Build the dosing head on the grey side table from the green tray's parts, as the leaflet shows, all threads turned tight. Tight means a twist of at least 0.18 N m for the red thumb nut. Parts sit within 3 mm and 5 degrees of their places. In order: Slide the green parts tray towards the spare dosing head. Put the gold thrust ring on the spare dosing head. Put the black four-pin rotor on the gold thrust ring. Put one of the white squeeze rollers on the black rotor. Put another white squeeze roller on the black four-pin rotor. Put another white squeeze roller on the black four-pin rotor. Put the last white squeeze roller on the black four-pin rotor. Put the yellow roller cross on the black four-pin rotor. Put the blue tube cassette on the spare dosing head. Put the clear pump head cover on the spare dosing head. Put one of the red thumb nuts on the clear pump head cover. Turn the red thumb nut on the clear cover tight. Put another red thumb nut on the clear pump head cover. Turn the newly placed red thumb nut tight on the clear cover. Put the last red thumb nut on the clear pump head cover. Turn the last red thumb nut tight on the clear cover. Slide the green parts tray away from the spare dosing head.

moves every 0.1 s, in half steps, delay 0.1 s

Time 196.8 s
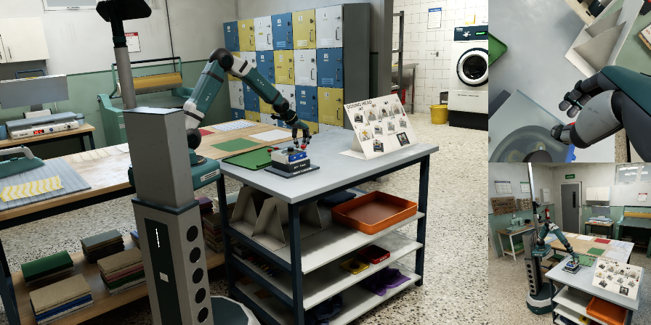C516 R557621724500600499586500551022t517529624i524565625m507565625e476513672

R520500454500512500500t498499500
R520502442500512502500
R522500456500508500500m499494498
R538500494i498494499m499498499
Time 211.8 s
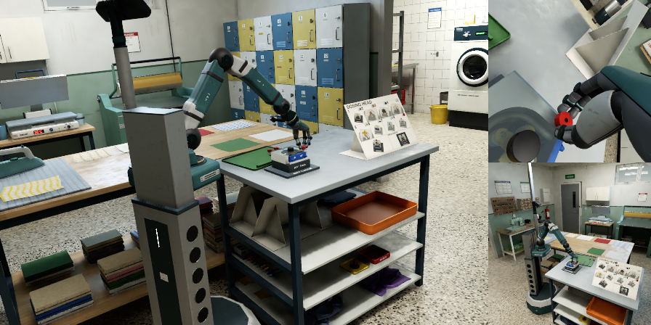C516 R560622720505600494583500556016t512530624i524559625m506563625e476513671

R500500498
R500500498502504502500
hold
Rt510526490
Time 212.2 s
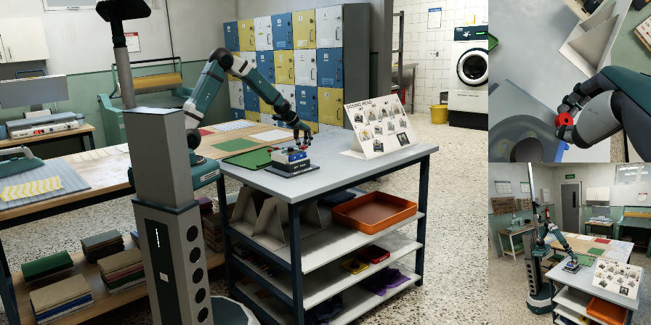C516 R560622720500600500588500548016t511530624i524559625m507563625e476513670

R500500498502504502500
R500500498508512504500
R500500498512520506500
R500500496514522506500
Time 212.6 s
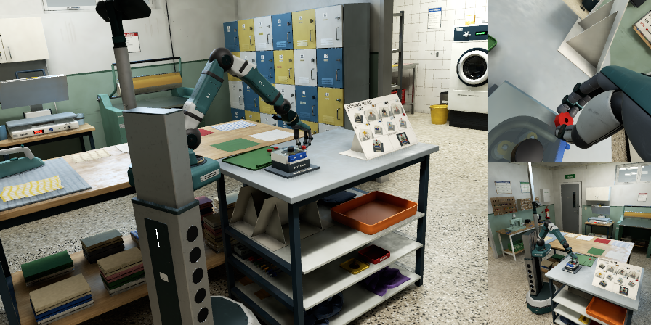C516 R560622720499600502590500544015t512531624i524559625m507563625e476513670

R500500496514522506500t511525491m498485494
R500500496514522506500
R500500498512518504500
hold
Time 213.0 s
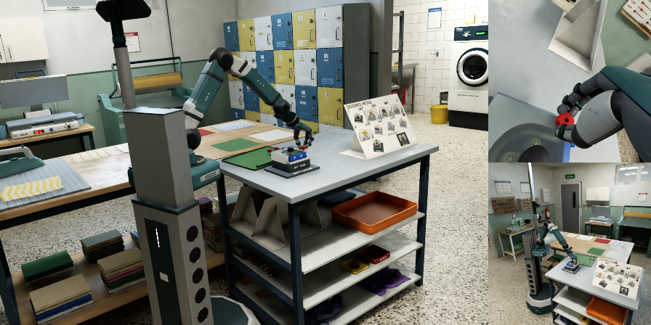C516 R560622720496599513595500531015t512531624i524558625m507564625e476513670

Rt512525491
hold
hold
R500502498508512502500
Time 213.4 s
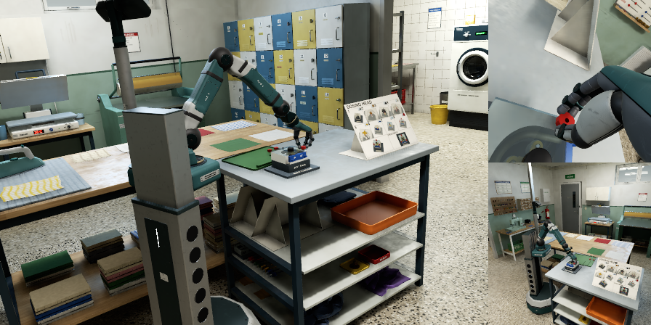C516 R560622720496599516596499527015t512531624i524558625m507564625e476513670

R500502496516522504500
R500502496520526504500
R500502496520524504500t512525490
R500502496514516504500
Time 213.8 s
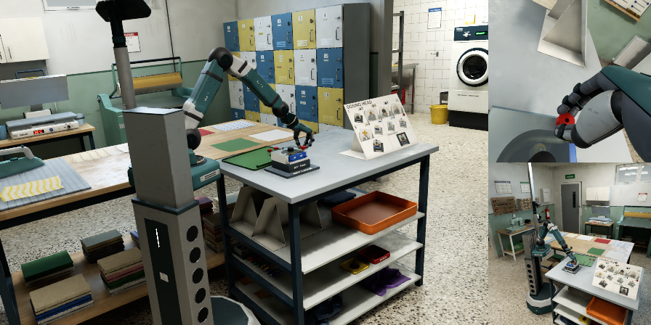C516 R560622720497597525599499516015t513531624i524558625m507564625e476512669

R500502498506508502500
hold
hold
Rt507513496i499495498m499491497
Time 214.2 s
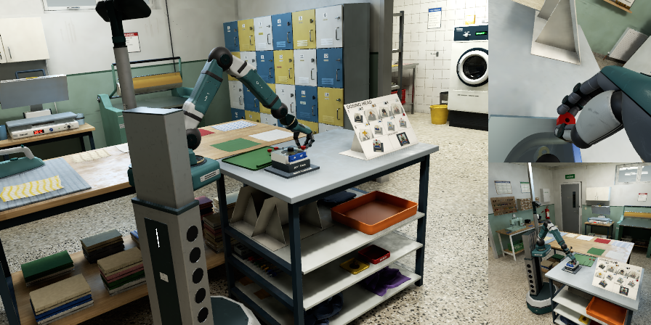C516 R560622720498595530600499509015t513531624i524558625m507565625e476512669

Rt500500501i500499500m500499500
Rt500498500i500502500m500502500
Rt501496500i500504500m500504500
Rt502494500i500511500m500506500
Ri500512500m500506500
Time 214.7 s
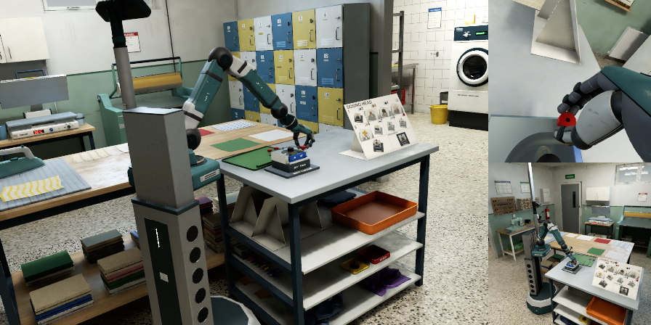C516 R560622720498595530600500509022t513527624i524561625m507568625e476512669

Rt502498500i500507500m500501500
Rm500498500
R500492502i500499500
R500478504500498500500
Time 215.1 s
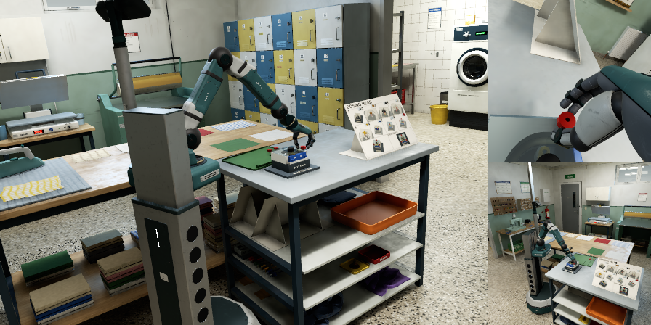C516 R560622720498595530600500508031t515524624i524570625m507570625e476512669

R500472522498494498500
R500478548496486498500
R499492576494480498500
R497506594494478498500
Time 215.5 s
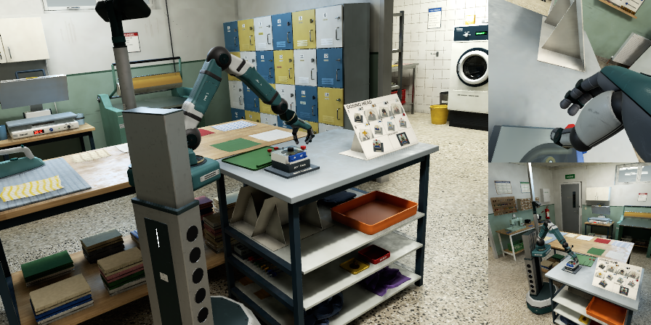C516 R560617726497596528599499515030t515524624i524569625m507569625e474512670

R493514604494476498500
R489518608494474498500
R483520610494474498500
R477520608496476498500
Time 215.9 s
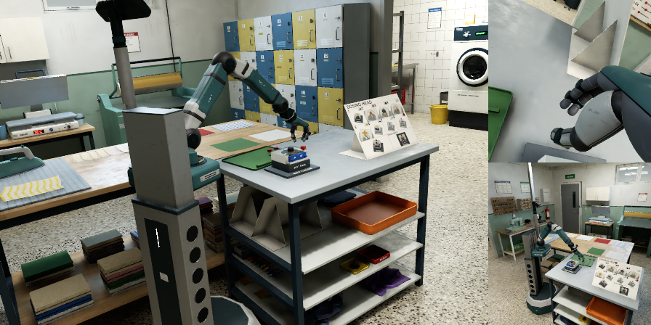C516 R558620747493597523595499533030t515524624i524569625m507569625e478517679

R475520606496476498500
R471518606496476496500
R467518604496476496500
R463518604496476496500
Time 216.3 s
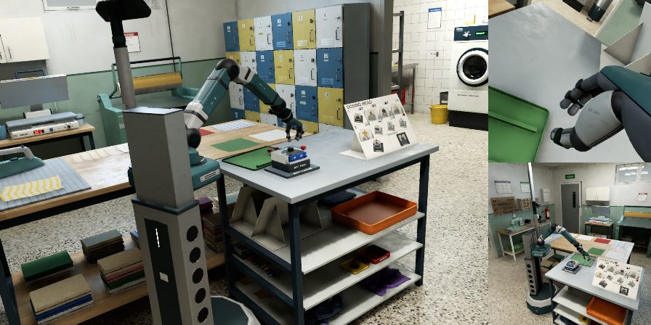C516 R553624768491598518587499549030t515524624i524569625m507569625e480525690

R459520602494476498500
R457520600496476498500
R455518596496478496500
R455514588498480496500
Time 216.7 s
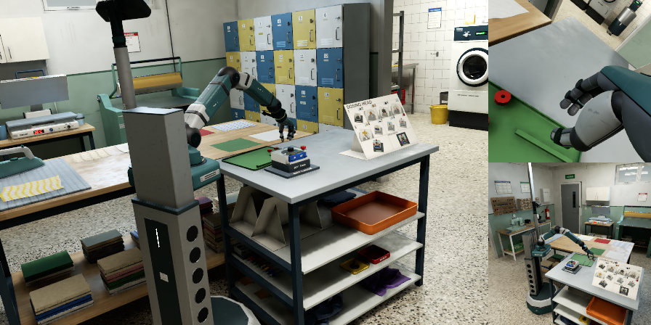C516 R544629789491599512578500563030t515524624i524569625m507569625e480534700

R457512576498482498500
R462512564498484498500
R470510550498488498500
R476508538500492498500
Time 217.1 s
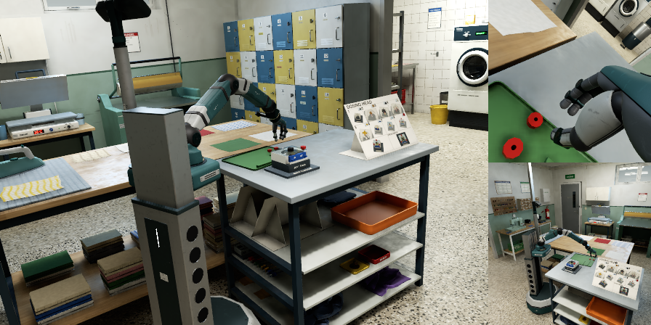C516 R536631803491599508569500572030t515524624i524569625m507569625e478542709

R484504524500494498500
hold
hold
hold
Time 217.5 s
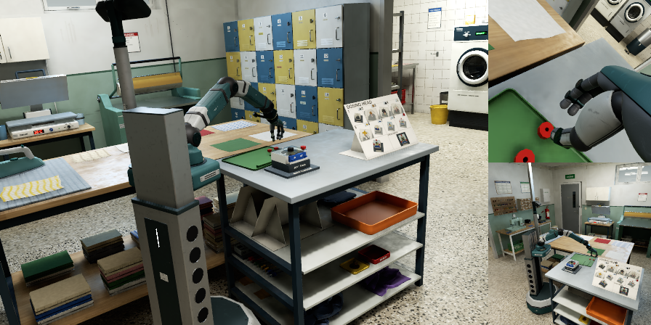C516 R534632808492599508567500575030t515524624i524569625m507569625e477545712

R498500500500496498500t500499500i500501500m500501500
R496500502498492494500
R494500502496486490500
R492500502494482488500
R490500502494476484500
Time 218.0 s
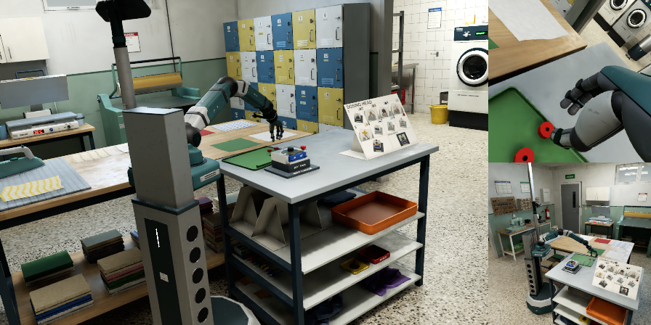C516 R533632808495600506562498578032t515523624i524570625m507570625e477545712

R488500502492474482500
R488500500492472482500
R488502500492472480500
R486502502492472480500
